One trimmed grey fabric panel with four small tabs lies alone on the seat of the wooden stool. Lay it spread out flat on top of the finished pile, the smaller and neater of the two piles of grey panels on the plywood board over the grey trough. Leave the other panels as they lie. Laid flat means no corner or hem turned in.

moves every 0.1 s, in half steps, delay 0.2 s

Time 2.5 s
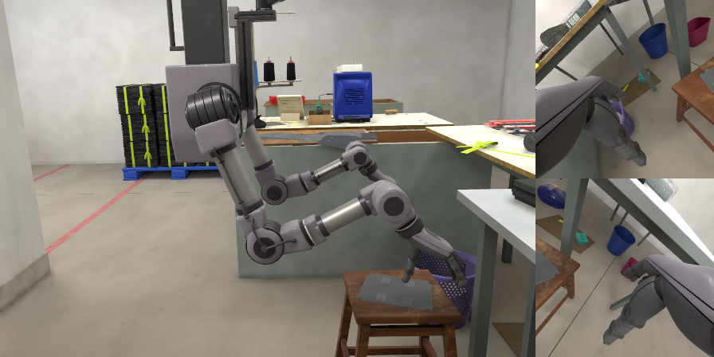C514 R594623497500600500600500496096t515488623i526605624m505606625r484606622l460602603e497604513 L600625639500600500400500504096t515512623i526395624m505394625r484394622l460398603e501604631

hold
B496499495
B487496483
B473492466
B460489450
B450487437
B445487430
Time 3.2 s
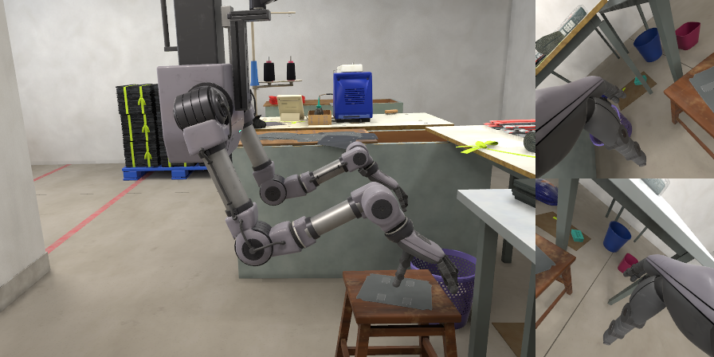C514 R579623484500600500599500488096t515488623i526605624m505606625r484606622l460602603e482604507 L597624625500600500401500512096t515512623i526395624m505394625r484394622l460398603e497604625

B444486428
B447487433
B454489442
B463491453
B476493468
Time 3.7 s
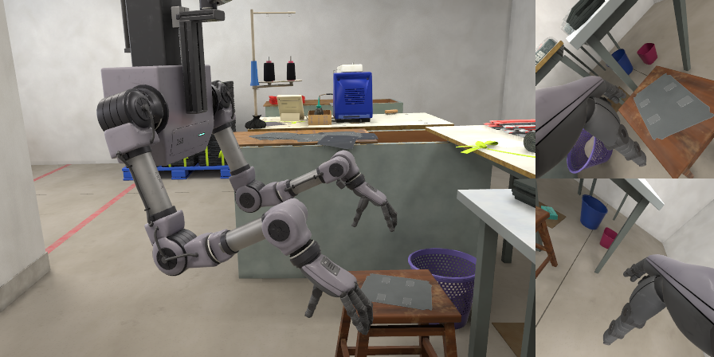C514 R524623454500600500593500464096t515488623i526605624m505606625r484606622l460602603e437604500 L575625586500600500407500536096t515512623i526395624m505394625r484394622l460398603e480604610

hold
hold
hold
hold
hold
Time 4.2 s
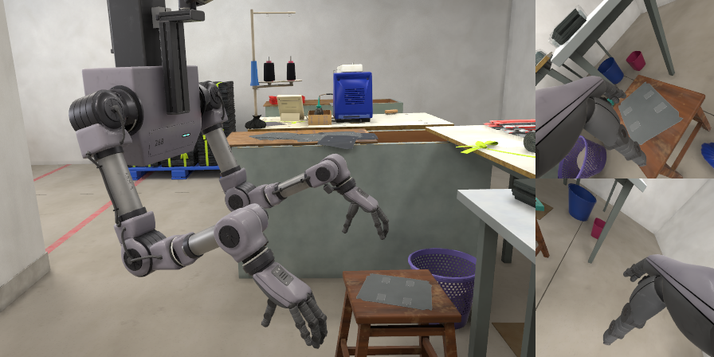C514 R513623449501600500591500459096t515488623i526605624m505606625r484606622l460602603e427604499 L571624578500600500409500541096t515512623i526395624m505394625r484394622l460398603e476604608

hold
hold
hold
hold
hold
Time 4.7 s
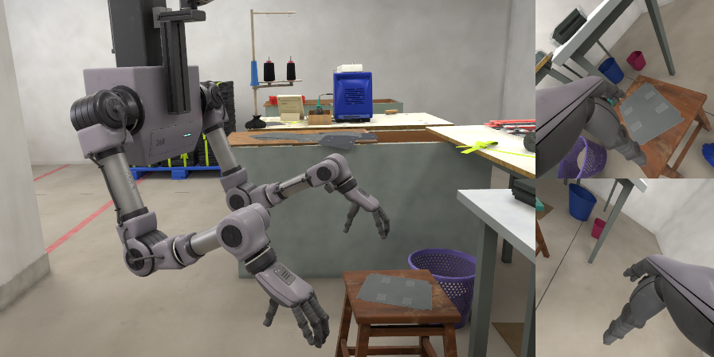C514 R512623449500600500591500459096t515488623i526605624m505606625r484606622l460602603e427604499 L571625578500600500409500541096t515512623i526395624m505394625r484394622l460398603e476604608

hold
L501522497501498502500t500497501i500503501m500503500r500504500l501502501
L505544496501498504500t500494501i499507501m500507500r501507500l501505503
L504556494502496506500t500491501i499509501m500510500r501509500l502507503
L504554494502496506500t500490500i499510500m500511500r501510500l501506503
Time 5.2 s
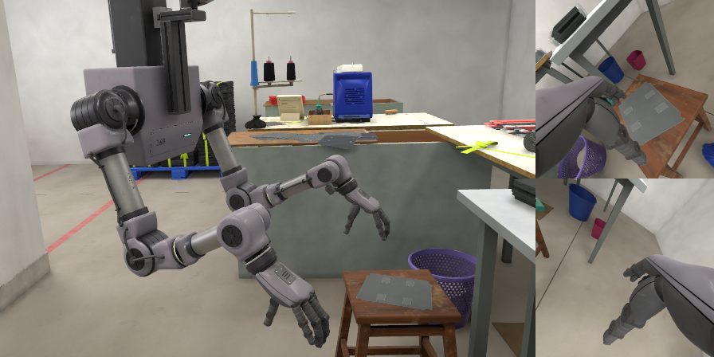C514 R512623449500600500591500459096t515488623i526605624m505606625r484606622l460602603e427604499 L571629578499600500408499540096t515509624i526398626m505397625r484398622l461400604e475604607

L504554494501496504500t500489500i499509500m500511500r501510500l501506503
L504554494503496503500t500489500i499510500m500510500r501511500l501506503
L504554494504496505500t500495500i500501500m500501500r501506500l502507502
L504554494502496506500t500485500i500506500m500504500r500505500l502507501
L504556494501496504500t500498500i500501500r500501500l500499500
